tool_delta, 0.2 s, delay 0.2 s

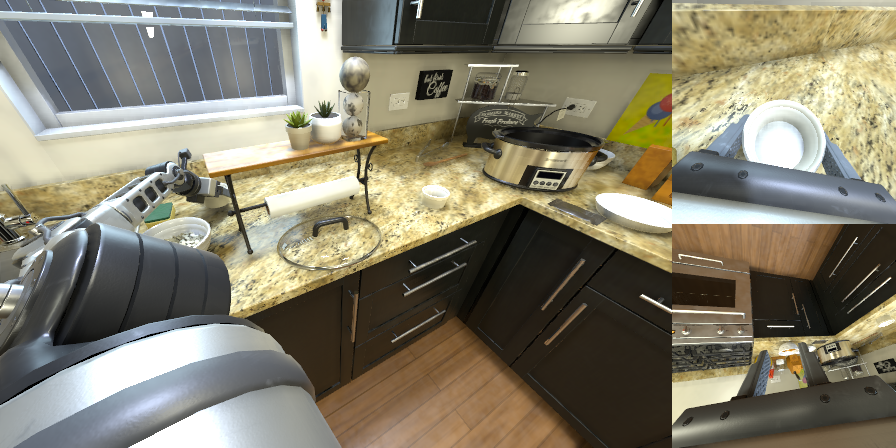R 485 153 -140, 42 71 57, -81 0 59, 40. L -386 383 692, 10 64 76, 99 0 -12, 86. Base. Head 52 36. Camera 437, 0 59 81, 100 0 0

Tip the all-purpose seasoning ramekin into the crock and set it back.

R501500500 L481501518501500499520 B500500500
